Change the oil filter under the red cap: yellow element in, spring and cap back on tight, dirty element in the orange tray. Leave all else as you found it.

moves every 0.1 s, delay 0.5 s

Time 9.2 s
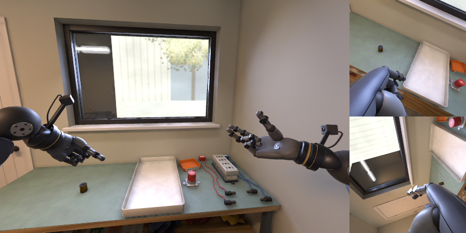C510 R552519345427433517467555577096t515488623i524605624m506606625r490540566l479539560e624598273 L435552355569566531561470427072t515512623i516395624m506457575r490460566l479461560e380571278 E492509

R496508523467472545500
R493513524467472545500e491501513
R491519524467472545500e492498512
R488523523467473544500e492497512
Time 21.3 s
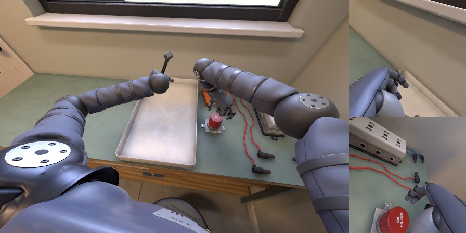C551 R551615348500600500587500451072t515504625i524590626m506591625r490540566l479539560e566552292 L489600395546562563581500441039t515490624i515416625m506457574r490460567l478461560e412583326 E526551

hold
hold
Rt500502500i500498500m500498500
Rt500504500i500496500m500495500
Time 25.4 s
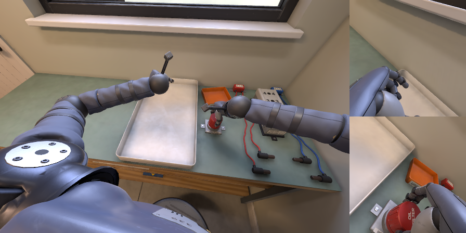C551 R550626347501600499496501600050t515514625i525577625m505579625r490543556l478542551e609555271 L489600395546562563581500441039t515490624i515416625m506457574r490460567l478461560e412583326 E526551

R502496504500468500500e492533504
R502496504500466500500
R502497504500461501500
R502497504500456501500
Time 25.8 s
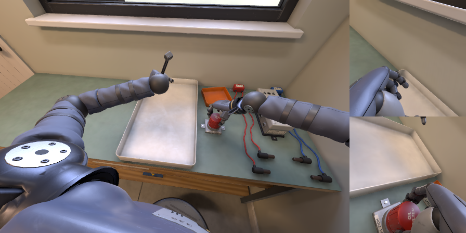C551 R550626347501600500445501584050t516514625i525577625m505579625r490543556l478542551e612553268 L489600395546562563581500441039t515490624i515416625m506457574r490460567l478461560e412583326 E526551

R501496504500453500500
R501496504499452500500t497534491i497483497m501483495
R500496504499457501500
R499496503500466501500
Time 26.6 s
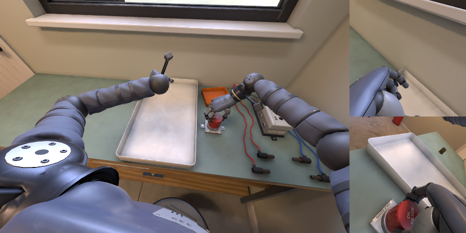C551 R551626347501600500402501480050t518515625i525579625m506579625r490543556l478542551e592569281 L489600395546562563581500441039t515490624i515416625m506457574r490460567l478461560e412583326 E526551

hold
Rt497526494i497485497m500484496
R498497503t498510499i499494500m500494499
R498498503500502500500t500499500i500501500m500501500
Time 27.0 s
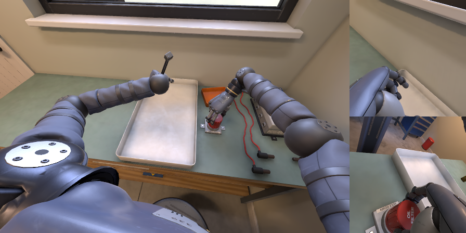C551 R551626347500600500414500449050t518515625i526579626m506580626r490543556l478542551e579567287 L489600395546562563581500441039t515490624i515416625m506457574r490460567l478461560e412583326 E526551

R498500503500505500500t500498500i500502500m500502500
R499501502500509500500t499497500i499503500m500503500e513499495
R500501500499519500500t499497500i499503500m500504500
R500500499500530501500t498491499i499508499m500507499r500499502l500500502
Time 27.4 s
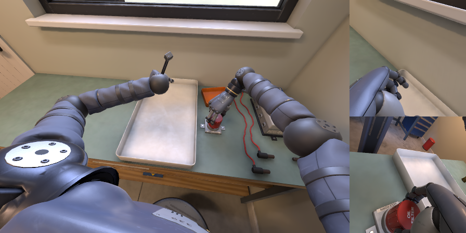C551 R551626347500600500414500449050t518515625i526579626m506580626r490543556l478542551e578567288 L489600395546562563581500441039t515490624i515416625m506457574r490460567l478461560e412583326 E526551

R501500499500541501500t498493499i499506499m500504499r500498506l500499503e550505472
R502500499500549500500t498496500i499502500m500501500r500498504
R500500499500548501500i499499500m500499500r501497504l501498505
R499499499501544501500t499501500r501498504l501499503e533485476
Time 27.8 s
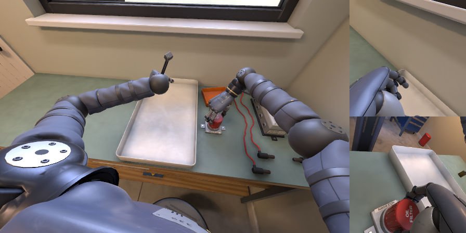C551 R551626348501600500409501458056t518512625i526583626m507583626r490543556l478542551e581567286 L489601395546562563581500441039t515490624i515416625m506457574r490460567l478461560e412583326 E526551

R499499500500540500500t499501500i499499500l500500503
R500499500500536501500r500500502l500500502
R500500500500532501500r499501503l501499503e509477494
R500500499500531501500l501499502e505482497
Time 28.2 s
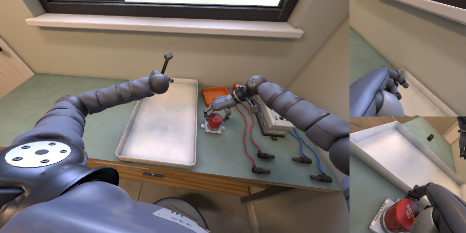C551 R551626348501600500402501520068t516505624i525588625m507588625r490541560l478541554e600568276 L489600395546562563581500441039t515490624i515416625m506457574r490460567l478461560e412583326 E526551

R499500499500532500500r500501501e502501498
R499500500500534500500r500501500e500516498
R500500501500535500500
R500499501501540500500
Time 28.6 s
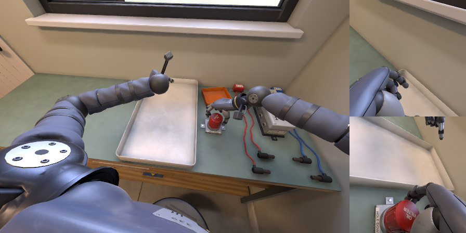C551 R551626348501600500429501570066t515506624i524587625m507587625r491539564l478540558e611561268 L489600395546562563581500441039t515490624i515416625m506457574r490460567l478461560e412583326 E526551

R499499501501546500500
R500500501500551500500e474511521
R500500501500553499500
R500500500500553499500e462509526
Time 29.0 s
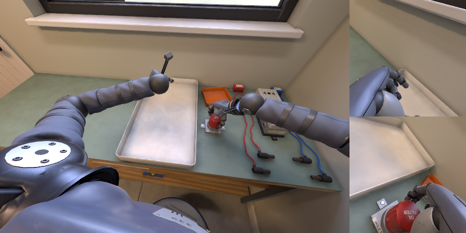C551 R551626347500600499470501595066t515506624i524587625m507587625r490540566l479539560e612560267 L489600395546562563581500441039t515490624i515416625m506457574r490460567l478461560e412583326 E526551

R500500500500553500500
R500500500499553500500
R500501499499553499500e454504521
R499501499499553499500e454497519
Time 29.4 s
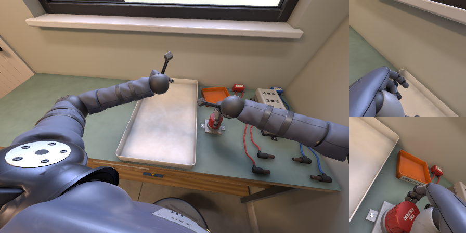C551 R551626348499600500539500592066t515506624i524587625m507587625r490540566l479539560e605565273 L489600395546562563581500441039t515490624i515416625m506457574r490460567l478461560e412583326 E526551

R499499500499553500500e455495516
R500500499499547500500e461495511
R500500499500538500500e468491509
R500500499500523500500
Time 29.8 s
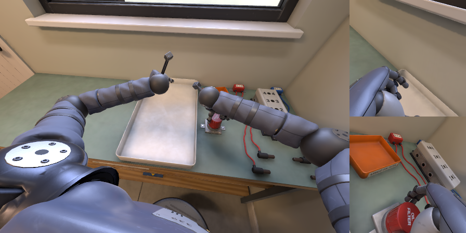C551 R551626348499600501593501536066t515506624i524587625m507587625r490540566l479539560e589570282 L489600395546562563581500441039t515490624i515416625m506457574r490460567l478461560e412583326 E526551

R501499500500509500500
hold
hold
Rt500501500i500498500m500498500
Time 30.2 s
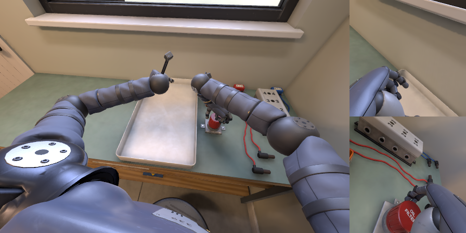C551 R551626348500600500593500463066t515506624i524587625m507587625r490540566l479539560e570568289 L489600395546562563581500441039t515490624i515416625m506457574r490460567l478461560e412583326 E526551

R500500500500498500500t500505500i500495500m500495500
Ri500495500
R500500500500497500500i500495500m500495500
R500500500500493500500t500504500i500495500m500495500
R500499500500487500500t500504500i500495500m499500500e512494499
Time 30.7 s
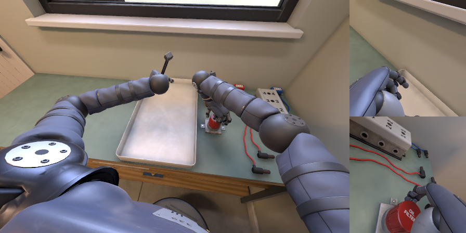C551 R551626348500600500587500450066t515506624i524587625m507587625r490540566l479539560e564567291 L489600395546562563581500441039t515490624i515416625m506457574r490460567l478461560e412583326 E526551

R500499500501477500500t500504500i500501500m500501500
R500500500500467500500t500504500i500498500m500497500
R500500500500458500500t500516498i499491499m500490498r500500498l500500498
R500499499500451500500t501529494i499484498m500484496r500500497
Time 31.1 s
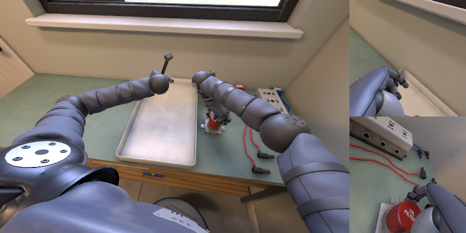C551 R551626348500600500588500453057t515510625i524582625m507583625r490540566l479539560e565567291 L489600395546562563581500441039t515490624i515416625m506457574r490460567l478461560e412583326 E526551

R501498499500449500500t501533492i499484497m500483495l501500497
R501498499500449500500t501534491i499483497m500482495r500500497
R501498499500449500500t500534491r500500497l501501497
R502497500500449500500
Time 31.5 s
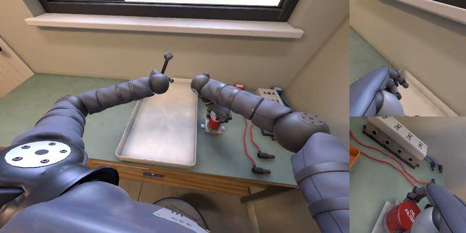C551 R551626348500600500599500485054t516513625i524581625m506582625r490540566l479539560e574564289 L489600395546562563581500441039t515490624i515416625m506457574r490460567l478461560e412583326 E526551

R502497500500448500500r500500497l500500498
R502497500500449500500l500500498e533490475
R503496501501453501500r500501497l500500498
R503496501500456501500
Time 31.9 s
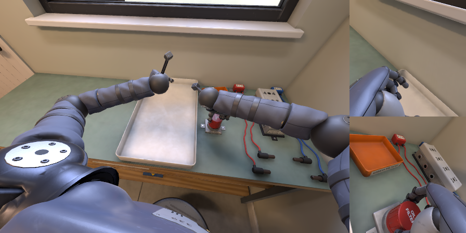C551 R551626348500600500582500557050t517514625i524578625m506580625r490540563l479539557e591560283 L489600395546562563581500441039t515490624i515416625m506457574r490460567l478461560e412583326 E526551

R503496502500460500500l500501498e511488490
R503496502501466501500e505489496
R503496503501470501500t499534491r499501499e503499497
R503496503500470500500e500509500
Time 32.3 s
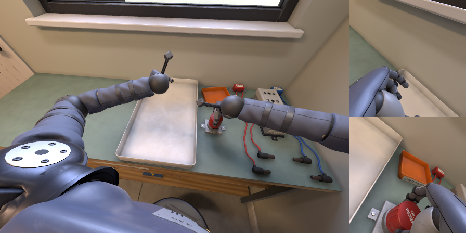C551 R550625347501600499517501598049t517515625i525578625m507580625r490540559l479540554e606556273 L489600395546562563581500441039t515490624i515416625m506457574r490460567l478461560e412583326 E526551

R503496504500469500500e497518502
R502496504500469501500r500501499l500501499e495530501
R502496504500467501500e489531505
R502496504500462501500
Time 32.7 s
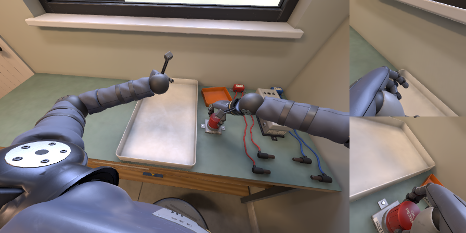C551 R550625347501600499458501591049t517515625i525578625m507580625r490541557l479541552e612553268 L489600395546562563581500441039t515490624i515416625m506457574r490460567l478461560e412583326 E526551

R502496504500456501500
R501496504500452501500t497534491m499483496r500501500
R501496504500451500500
R500496504500456500500
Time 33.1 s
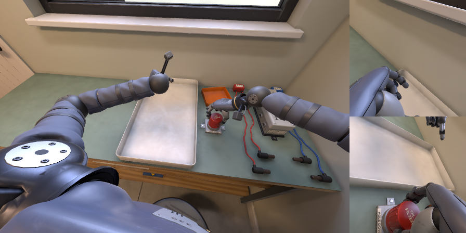C551 R550625347501600499421501562049t518514625i525578625m507580625r490542557l478541551e611561268 L489600395546562563581500441039t515490624i515416625m506457574r490460567l478461560e412583326 E526551

R500496504499464500500
R499496503499478500500t495533491
R499496503500492500500
hold
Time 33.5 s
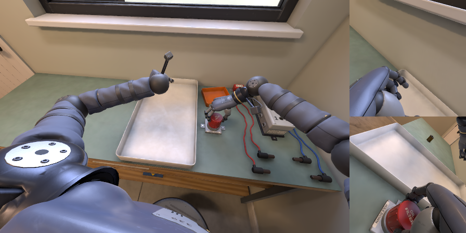C551 R551625347501600500400501501049t518515625i525578625m507580625r490543556l478542551e599569277 L489600395546562563581500441039t515490624i515416625m506457574r490460567l478461560e412583326 E526551

R498496503500500500500
R498496503t497532491m500481495
Rt497527493i498485497m500483495
R498497503t498512498i499494499m500493498
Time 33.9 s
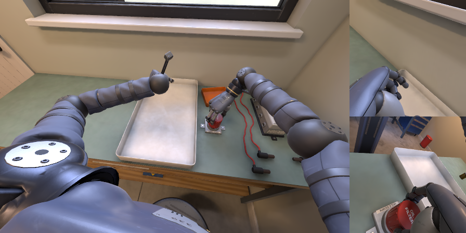C551 R551625347500600500413500451049t518515625i525579625m507581626r490543556l478542550e580567287 L489600395546562563581500441039t515490624i515416625m506457574r490460567l478461560e412583326 E526551

R498498503500502500500t500499500i500501500m499500500
R498499503500505500500t500498500i500502500m499502500
R498500503500509500500t499497500i500503500m499502500e511498495
R499501501500518501500t499497500i499503500m500504500
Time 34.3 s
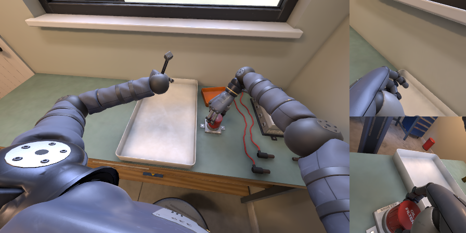C551 R551625347500600500414500449049t516516625i525579625m507581626r490543556l478542550e579567288 L489600395546562563581500441039t515490624i515416625m506457574r490460567l478461560e412583326 E526551

R500501500500529501500t499490500i499508500m500508500r500498503l500499503
R501500499500540500500t499493500i499506500m500504500r500499503
R501499499500548500500t499496500i499502500m500501500r500498507l501498506e550501468
R500499499500548501500l501499503
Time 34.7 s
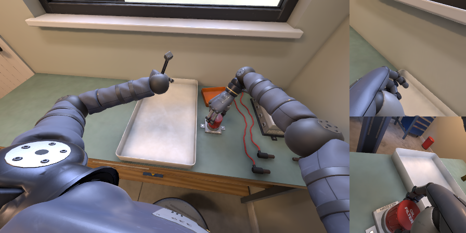C551 R551625348501600500413501451054t517514625i526581625m507583626r490543556l478542550e580567287 L489600395546562563581500441039t515490624i515416625m506457574r490460567l478461560e412583326 E526551

R499499499500544501500r500500504l500500502e533486476
R499500500501540501500r500500502l500500502
R500500500501536501500t500501500r500500502e516477489
R500499500500533501500
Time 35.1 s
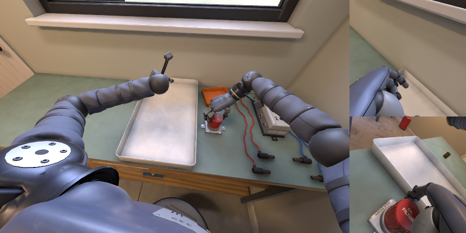C551 R551626348501600500401501490068t516506625i525588626m507589626r490542558l478541553e595568279 L489600395546562563581500441039t515490624i515416625m506457574r490460567l478461560e412583326 E526551

R500499500500531500500l500500502e504483498
R499500499500532500500r500499501e503497497
R499500500500534501500
R500500501500535501500l501499501
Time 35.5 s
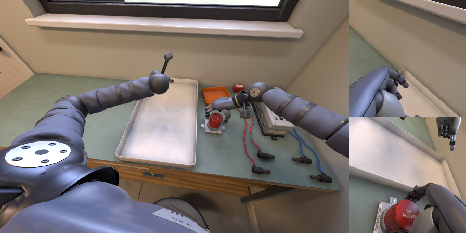C551 R551625348501600500416501554067t515506625i524587626m507588626r490541564l478540556e610563269 L489600395546562563581500441039t515490624i515416625m506457574r490460567l478461560e412583326 E526551

R500500501500539500500
R499499501500546499500
R499499501500550500500e475510521
R500500501501552500500
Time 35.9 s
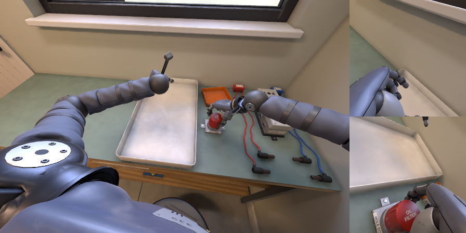C551 R551626347501600500451501587066t515506625i524587626m507588626r490541565l478540559e612557267 L489600395546562563581500441039t515490624i515416625m506457574r490460567l478461560e412583326 E526551

R500500500500553499500e463507526
R500500500499554499500
R500499500500554499500
R500500499500553500500e456513519
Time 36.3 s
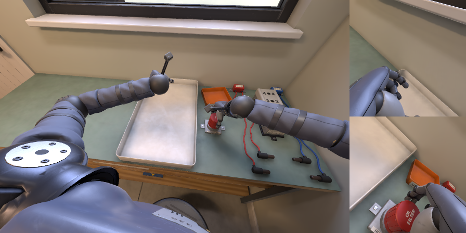C551 R551626348500600499509501600066t515506625i524587626m507588626r490540566l479539560e608561271 L489601395546562563581500441039t515490624i515416625m506457574r490460567l478461560e412583326 E526551

R500500499499553500500
R500501499499553500500e454504515
R499501499499547500500e459497512
R499499500500538500500e467490510
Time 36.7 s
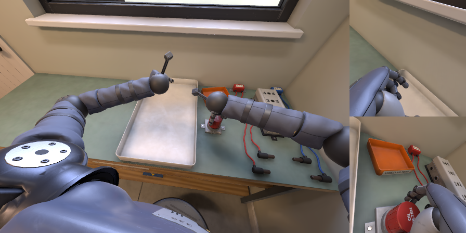C551 R551625348500600500577500563066t515506625i524587626m507588626r490540566l479539560e593564281 L489600395546562563581500441039t515490624i515416625m506457574r490460567l478461560e412583326 E526551

R500499499500525500500
R501499500
R501500500500502500500
hold
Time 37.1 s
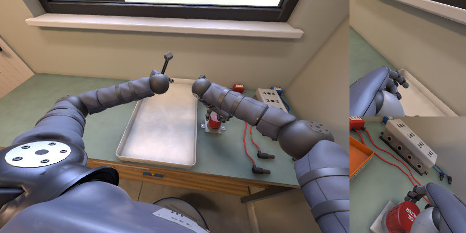C551 R551626348500600500599500488066t515506625i524587626m507588626r490540566l479539560e574569288 L489600395546562563581500441039t515490624i515416625m506457574r490460567l478461560e412583326 E526551

Rt500499500m500499500
Rt500503500i500495500m500495500
R500500500500499500500
R500500500500498500500m500495500
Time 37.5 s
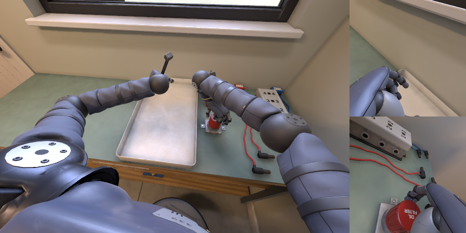C551 R551625348500600500587500451066t515506625i524587626m507588626r490540566l479539560e565567291 L489600395546562563581500441039t515490624i515416625m506457574r490460567l478461560e412583326 E526551

R500500499500498500500t499503500i500495500m500494500e502496501
R500500499500495500500t499503500i500495500
R500500500500490500500t500503500i500495500m500500499
R500500501500481500500t500503500i500501500
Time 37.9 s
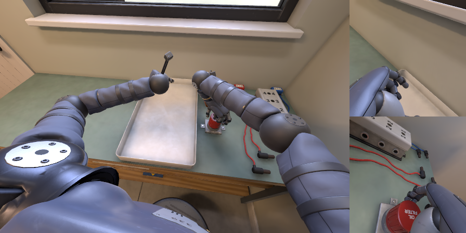C551 R551625348500600500587500451063t515507625i524585626m507585626r490540566l479539560e565567291 L489600395546562563581500441039t515490624i515416625m506457574r490460567l478461560e412583326 E526551

R500500501500471500500t500499500i500499500m500499500
R500499500500461500500t501512499i499493499m500491499r500500499l500500499
R500499499500453500500t501524496i499486498m499485497r500500497l500500497
R500499499500450500500t502533492i498483497m499482495l501500497
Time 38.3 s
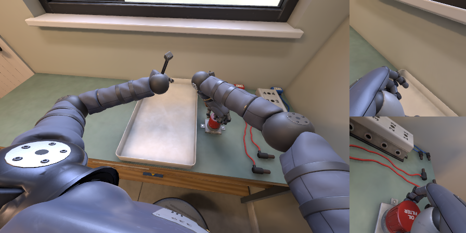C551 R551626348500600500590500456055t515511625i524581626m507581626r490540566l479539560e566566291 L489600395546562563581500441039t515490624i515416625m506457574r490460567l478461560e412583326 E526551

R500498499500449500500r500500497
R501498499500449500500t501534491i498483497m500482495r500500497l501501497
R501498500500449500500t500533492
R502497500500448500500r500500497
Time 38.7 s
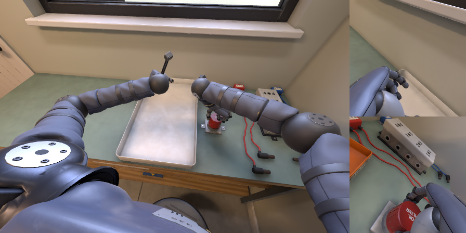C551 R551625348501600500600499504052t516513625i524579625m506580626r490540566l479539559e576564289 L489600395546562563581500441039t515490624i515416625m506457574r490460567l478461560e412583326 E526551

R502497500500448501500t499534491r500500497l500500498e536490474
R502497500500451501500
R502497500500455500500r500501497l500500498
R503496501500458500500e514488487
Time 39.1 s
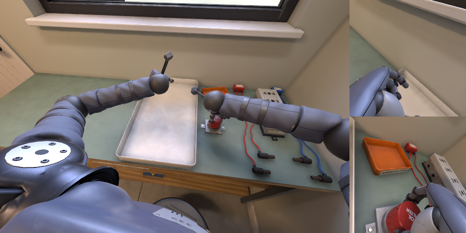C551 R551625348501600500568500573050t517514625i524578625m506579625r490540562l479539555e594559282 L489600395546562563581500441039t515490624i515416625m506457574r490460567l478461560e412583326 E526551

R503496501500464501500e507488494
R503496502500469501500t498533491r499501499l500501499
R503496502500470500500
R503496503500470500500
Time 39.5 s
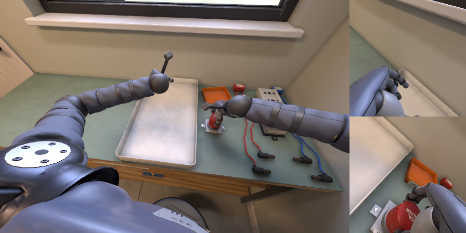C551 R550625347500600499498501600050t517514625i524577625m506579625r490540559l479540553e608555271 L489600395546562563581500441039t515490624i515416625m506457574r490460567l478461560e412583326 E526551

R503496503500469501500t497534491r500502499l500501499e497528500
R503496503500468501500e492534503
R503496504500465501500e484527510
R502496504500459500500e474516520
